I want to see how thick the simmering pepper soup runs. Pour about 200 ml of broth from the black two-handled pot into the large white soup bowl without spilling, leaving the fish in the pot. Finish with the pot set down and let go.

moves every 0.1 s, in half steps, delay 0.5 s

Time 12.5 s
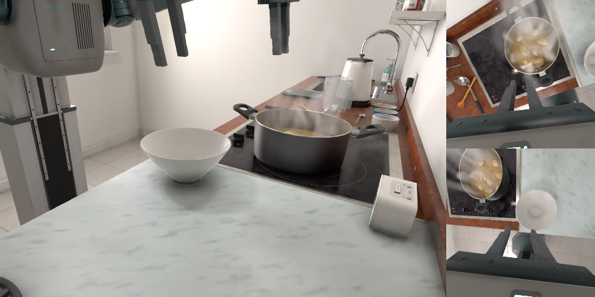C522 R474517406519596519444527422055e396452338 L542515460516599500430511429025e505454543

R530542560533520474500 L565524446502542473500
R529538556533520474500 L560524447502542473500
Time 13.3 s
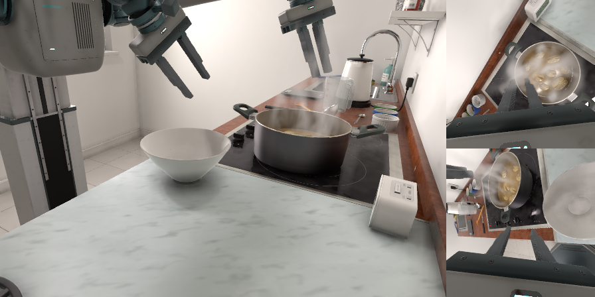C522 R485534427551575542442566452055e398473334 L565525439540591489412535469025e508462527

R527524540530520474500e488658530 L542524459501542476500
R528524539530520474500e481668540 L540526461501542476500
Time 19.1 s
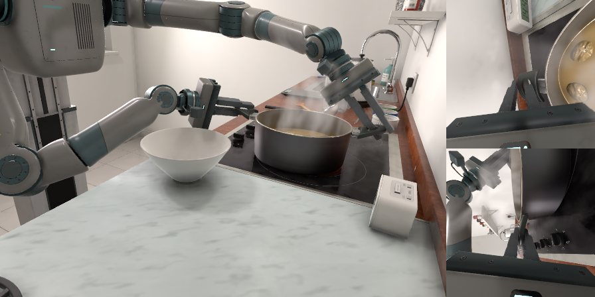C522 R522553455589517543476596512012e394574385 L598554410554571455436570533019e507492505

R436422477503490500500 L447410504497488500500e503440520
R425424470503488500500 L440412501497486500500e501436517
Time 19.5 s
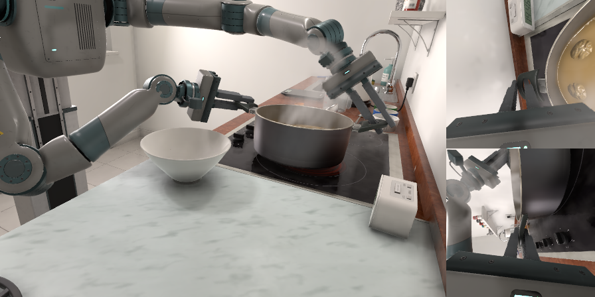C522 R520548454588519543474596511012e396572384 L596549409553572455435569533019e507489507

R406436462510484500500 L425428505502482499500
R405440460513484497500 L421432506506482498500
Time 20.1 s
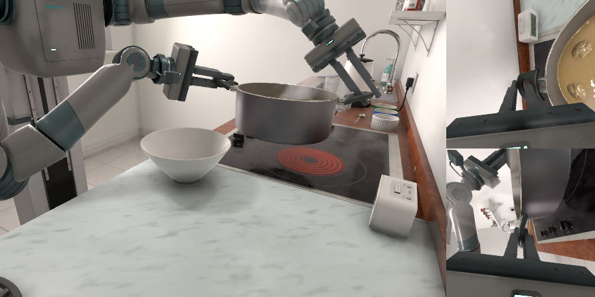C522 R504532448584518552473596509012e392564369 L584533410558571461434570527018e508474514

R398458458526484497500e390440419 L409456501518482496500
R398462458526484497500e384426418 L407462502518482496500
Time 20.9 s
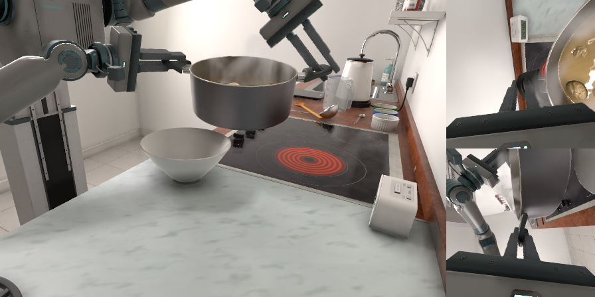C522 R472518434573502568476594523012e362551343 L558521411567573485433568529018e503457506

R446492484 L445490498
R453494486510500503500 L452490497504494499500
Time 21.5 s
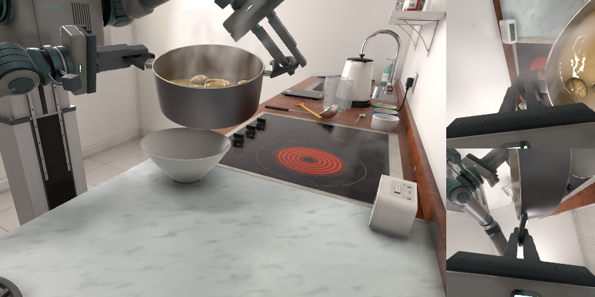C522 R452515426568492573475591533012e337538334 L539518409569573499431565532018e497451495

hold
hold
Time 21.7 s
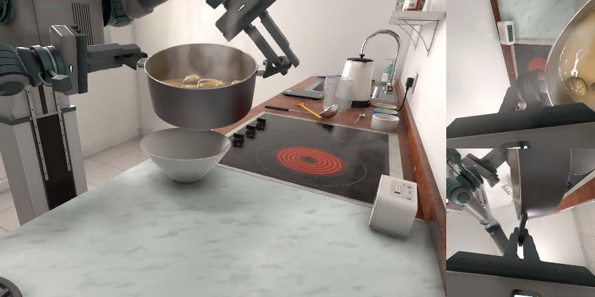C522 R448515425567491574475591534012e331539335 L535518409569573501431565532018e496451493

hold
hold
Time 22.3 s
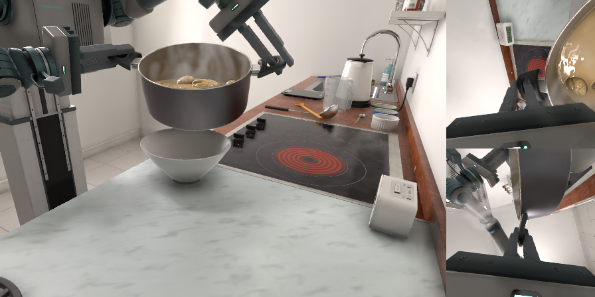C522 R446515425567491574475591534012e327540337 L533518408569572501431565532018e494450491

hold
hold
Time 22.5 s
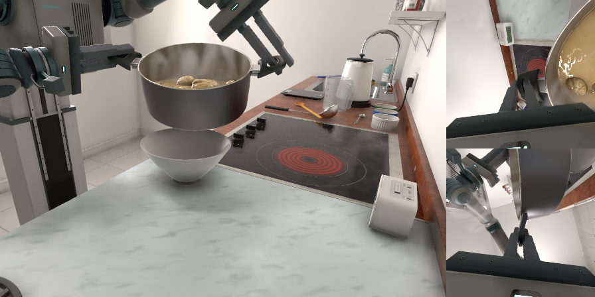C522 R446515424567491574475591534012e327540337 L533518408569572501431565532018e494450491

hold
hold
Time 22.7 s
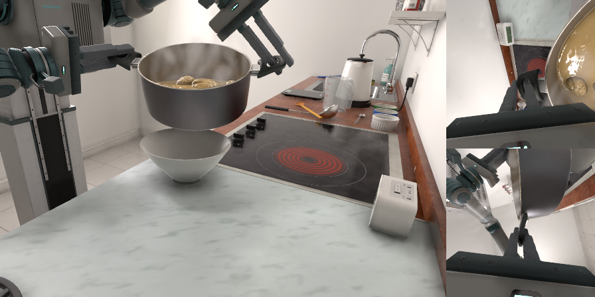C522 R446515424567491574475591534012e327540337 L533518408569572501431565532018e494450491

hold
hold
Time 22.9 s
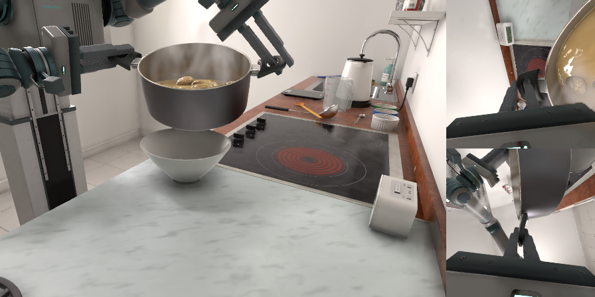C522 R446515424567491574475591534012e327540337 L533518408569572501431565532018e494450491

hold
hold
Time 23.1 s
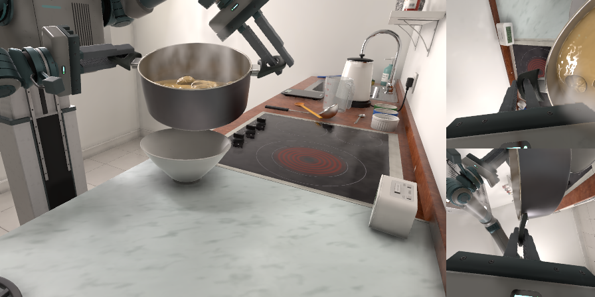C522 R446515424567491574475591534012e327540337 L533518408569572501431565532018e494450491

hold
hold
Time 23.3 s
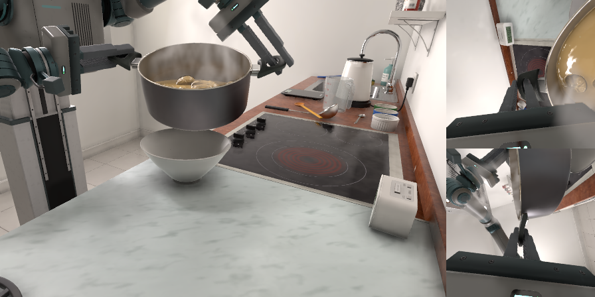C522 R446515424567491574475591534012e327540337 L533518408569572501431565532018e494450491

hold
hold
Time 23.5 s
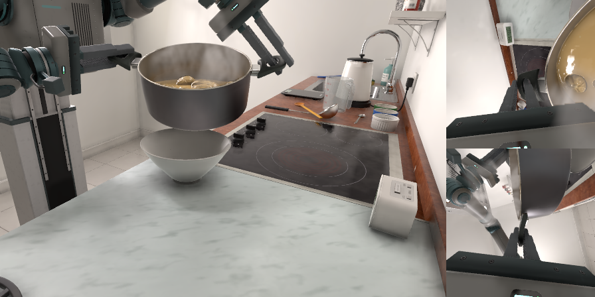C522 R446515424567491574475591534012e327540337 L533518408569572501431565532018e494450491

hold
hold
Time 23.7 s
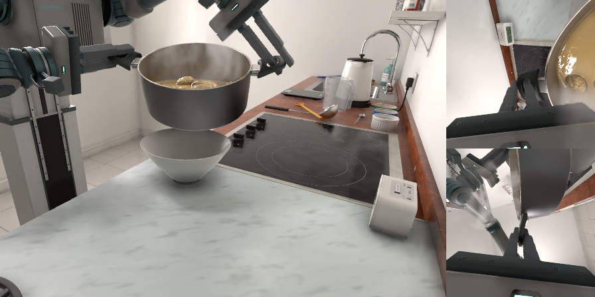C522 R446515424567491574475591534012e327540337 L533518408569572501431565532018e494450491

hold
hold
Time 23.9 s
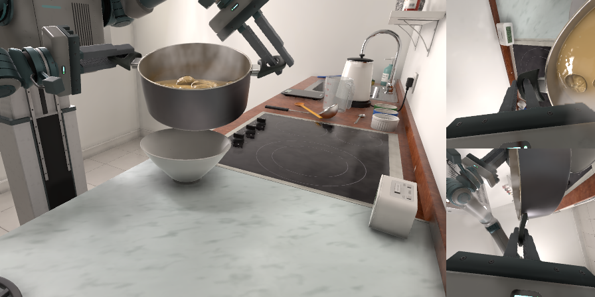C522 R446515424567491574475591534012e327540337 L533518408569572501431565532018e494450491

hold
R500492503507502502500 L495488504500498500500
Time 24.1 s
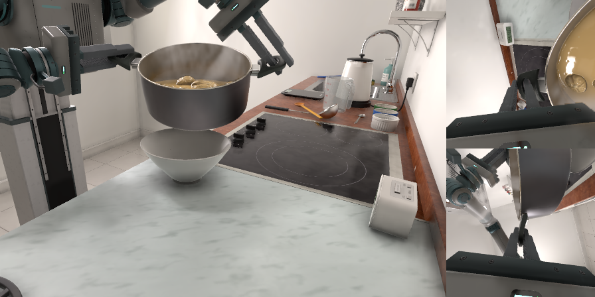C522 R446515424567491574475591534012e327540337 L533518408569572501431565532018e494450491

R498490501508502504500 L495488504503498500500
R497488500510502503500 L494486502504498499500
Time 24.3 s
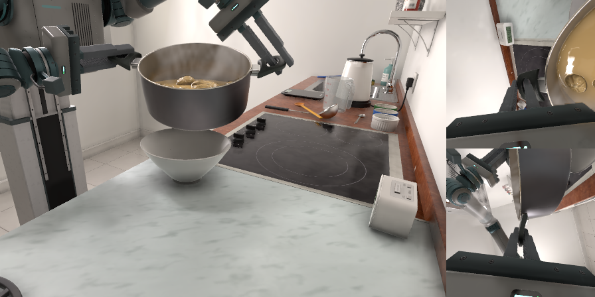C522 R446515424567491574475591534012e327540337 L533518408569572501431565532018e494450491

R497488500511502501500 L494486502506498498500
R499488498512502503500 L496484501506498498500
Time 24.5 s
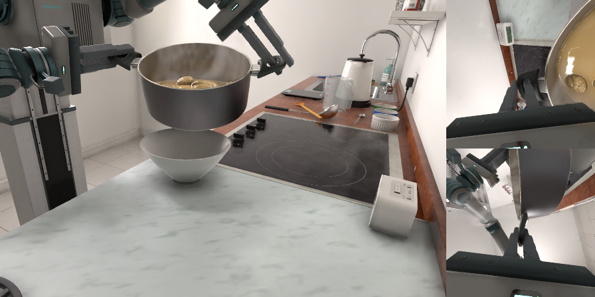C522 R446515424567491574475591534012e327540337 L533518408569572501431565532018e494450491

R499488498512502503500 L496484501507498499500
R500488500512502503500 L496484501507498499500
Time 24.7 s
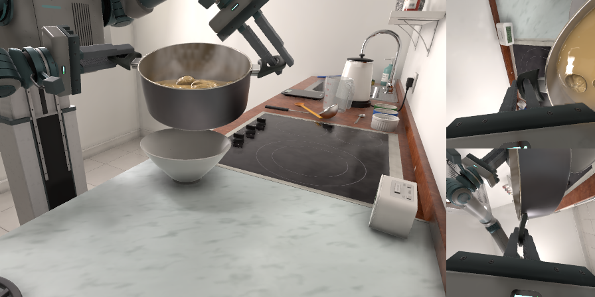C522 R446515424567490574475590535012e327541337 L533518408569572502431565533018e494450491

R500488500512502503500 L494486502507498499500
R498488501512502503500 L494486502507498499500
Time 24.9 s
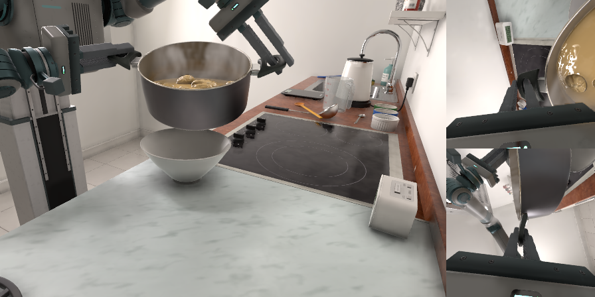C522 R446514424567489573475590536012e327541338 L533518408569572503431564534018e494450490

R497488500512502503500 L493486501507498499500
R497488500514502502500 L493486501507498499500
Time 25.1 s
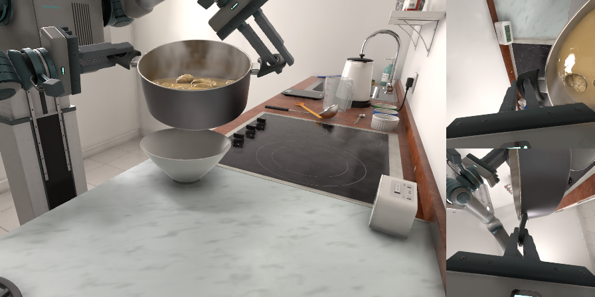C522 R446514424567487573475589538012e326543339 L533517408569572505431564535018e493450488

R499488498512502503500 L493486501506498498500
R499490498512502503500 L494486502506498498500
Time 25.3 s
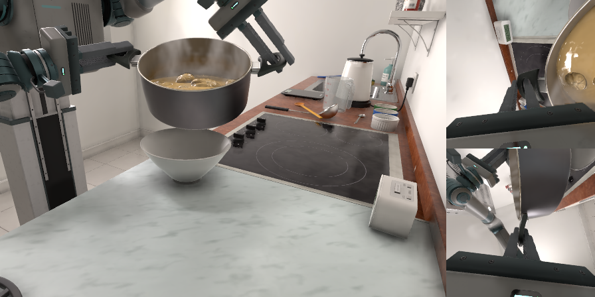C522 R446513423567485573476588540012e326545340 L533517407569572506432563537018e492449487

R500488500512502503500 L496486501506498498500
R500490500512502503500 L496486501506498498500
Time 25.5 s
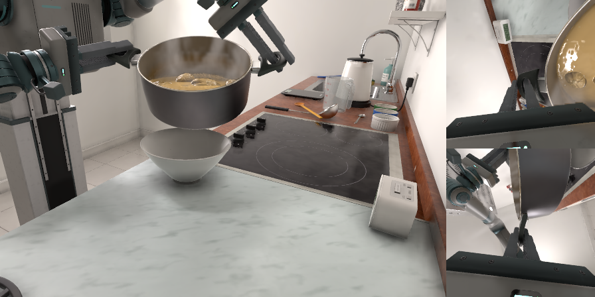C522 R446513423567483572476587542012e326547342 L533516407570571508432562538018e492449486

R498490501512502503500 L496488501506498498500
R498490501 L494488502504498499500
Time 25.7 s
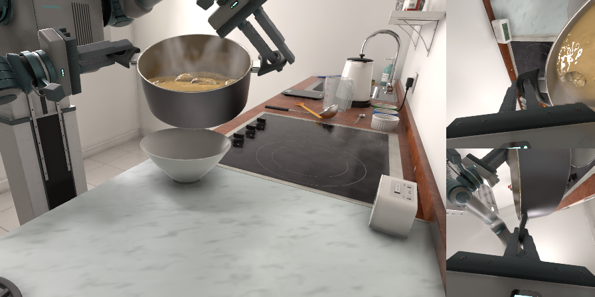C522 R446512422567481572476586544012e325549343 L533516407570571510432561540018e491449484

R498490501510502503500 L494488502504498499500
hold
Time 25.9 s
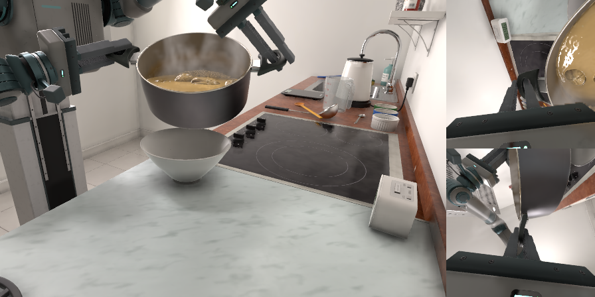C522 R446512422567480572476585546013e325550344 L533516406570571511432561541018e490449483

R500492503510502503500 L495490504504498499500
hold
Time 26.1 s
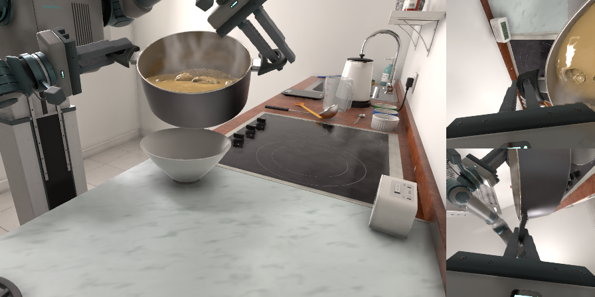C522 R446511422567478571476584548013e325552346 L533515406570570513432560542018e489449482

hold
hold
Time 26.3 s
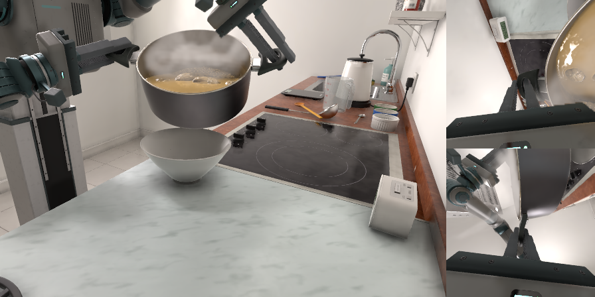C522 R446511421567477571477584550013e325554347 L533515406570570514432560543018e489449481

hold
hold
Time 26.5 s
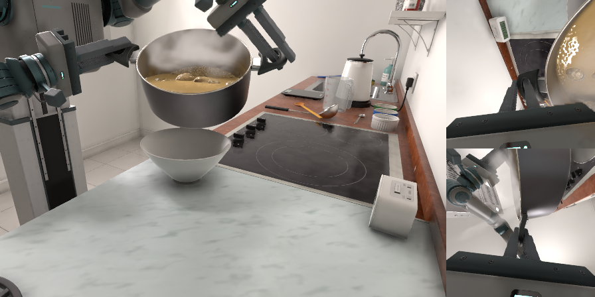C522 R446511421567476570477583550013e324554348 L533515405571569514433559544018e488449480

hold
hold
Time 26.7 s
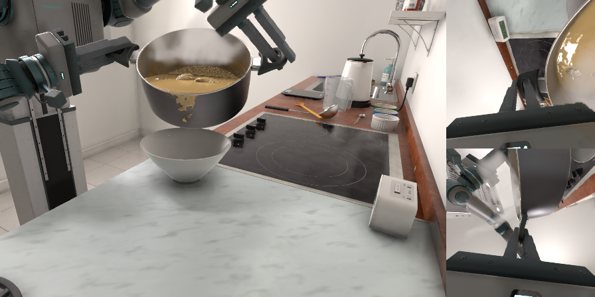C522 R446511421567475570477582552013e324555348 L533515405571569515433559545018e488450479

hold
hold
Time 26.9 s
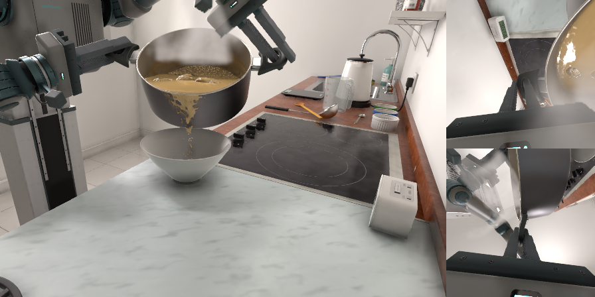C522 R446511421567475570477582552013e324555349 L533515405571569515433559545018e488450479

L495490504
R498492504507502502500 L495490504502498499500
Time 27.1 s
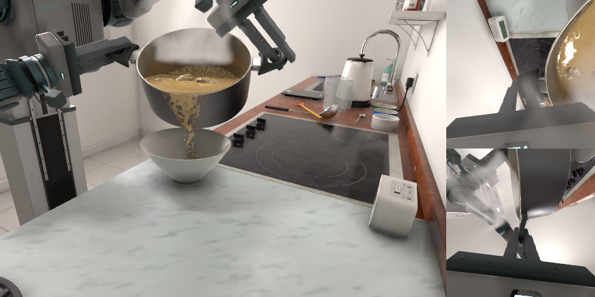C522 R446511421567475570477582552013e324555349 L533515405571569515433559545018e488450479

R498492501
L494488505
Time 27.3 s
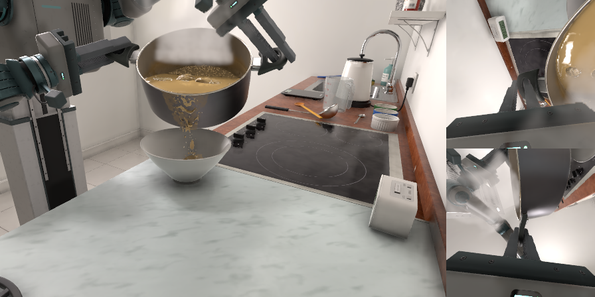C522 R446511421567475570477582552013e324555349 L533515405571569515433559545018e488450479

R500492503507502502500 L495488504502498499500
R500492503507502502500 L495490504503498500500
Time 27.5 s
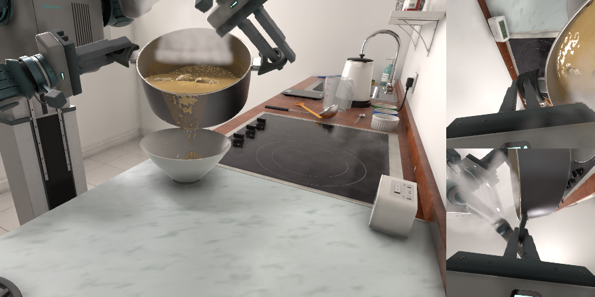C522 R446511421567475570477582552013e324555349 L533515405571569515433559545018e488450479

R500492503510502503500 L495490504504498499500
hold
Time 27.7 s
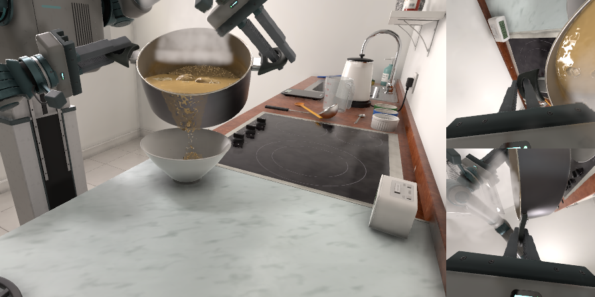C522 R446510421567475570477582552013e324555349 L533515405571569516433559545018e488450479

hold
L494490505
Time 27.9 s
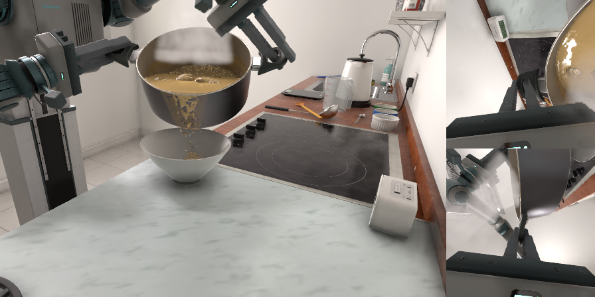C522 R446510420567474570477582552013e324556349 L533515405571569516433558545018e488450479

hold
hold
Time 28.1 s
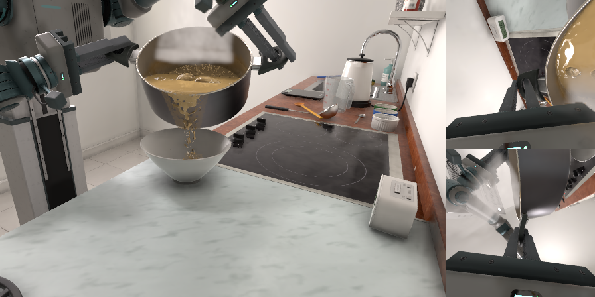C522 R446510420567473570477581553013e324556350 L533515405571569517433558546018e487450478

hold
hold
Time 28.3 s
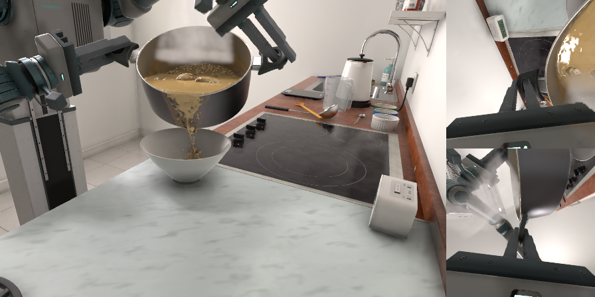C522 R446510420567473569477581554013e324557350 L533515405571568517433558547018e487450477

hold
hold
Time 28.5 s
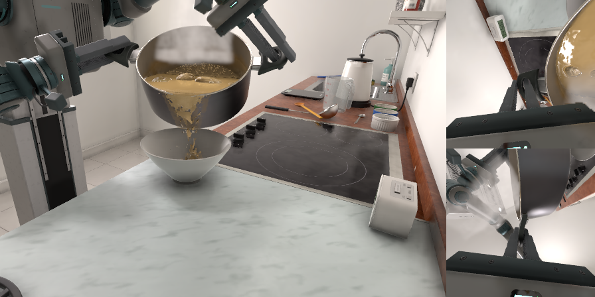C522 R446510420567472569477581554013e324558351 L533515405571568518433558547018e487450477

hold
hold
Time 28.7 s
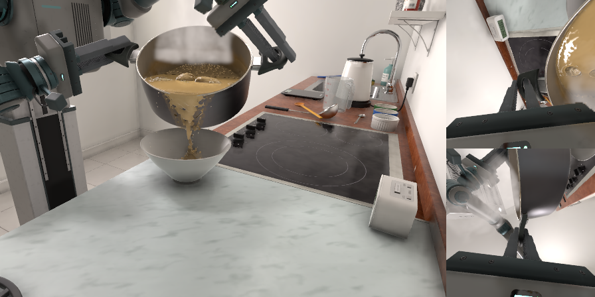C522 R446510420567472569477581554013e324558351 L533515405571568518433558547018e487450477

hold
R498492504
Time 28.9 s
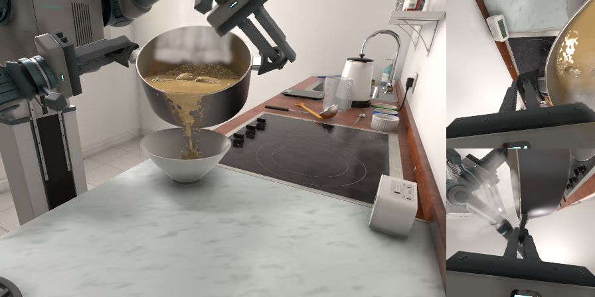C522 R446510420567472569477581554013e324558351 L533515405571568518433557547018e487450477

hold
R498492504507502502500 L494490505502498499500
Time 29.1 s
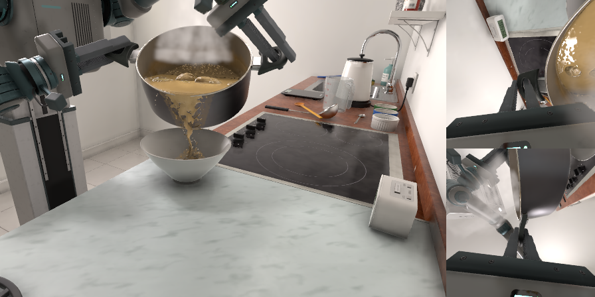C522 R446510420567472569477581554013e324558351 L533515405571568518433557547018e487450477

L495490504
hold
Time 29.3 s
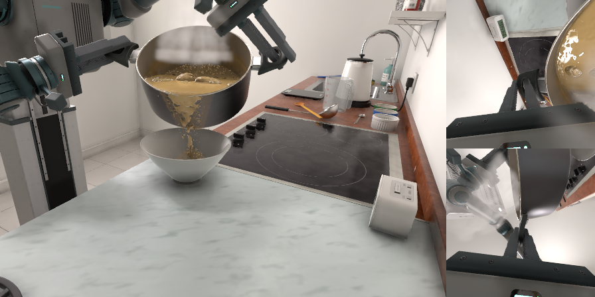C522 R446510420567472569477581554013e324558351 L533515405571568518433557547018e487450477

hold
hold
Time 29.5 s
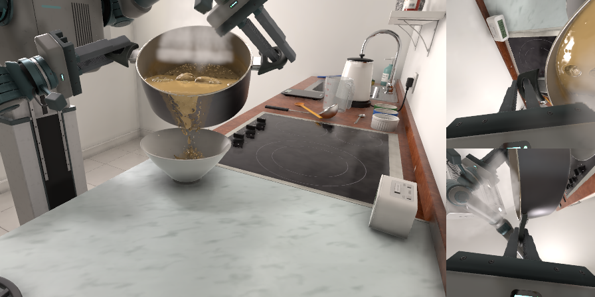C522 R445510420567472569477581554013e324558351 L533515405571568518433557547018e487450477

hold
hold
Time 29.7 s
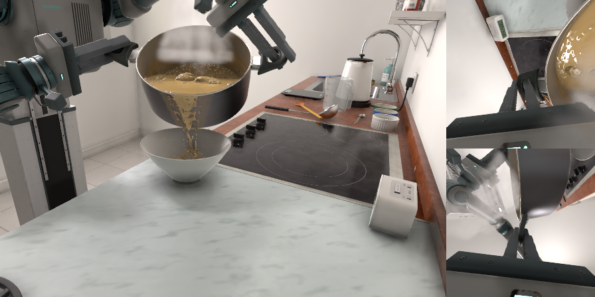C522 R445510420567472569477581555013e324558351 L533515405571568518433557547018e487450477

hold
hold
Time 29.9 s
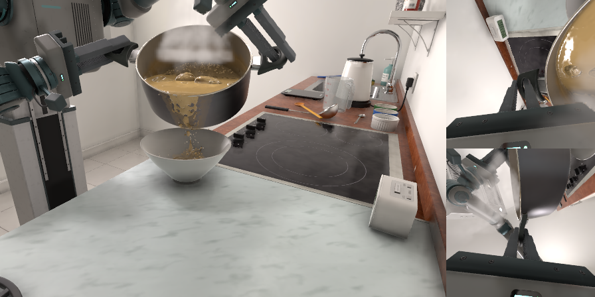C522 R445510420567472569477580555013e324558351 L533514405571568518433557547018e486450477

hold
hold
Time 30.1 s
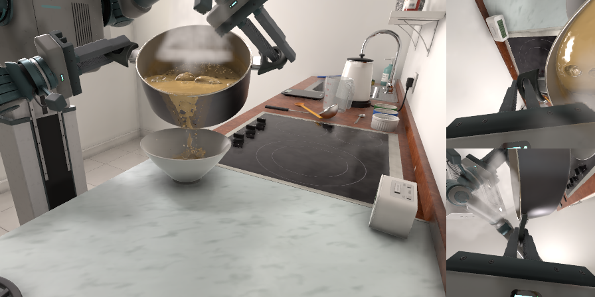C522 R445510420567472569477580555013e324558351 L533514405571568518433557547018e486450477

hold
hold
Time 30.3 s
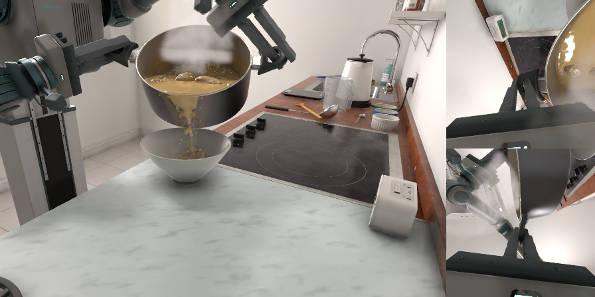C522 R445510420567472569477580555013e324558351 L533514405571568518433557547018e486450477

hold
hold
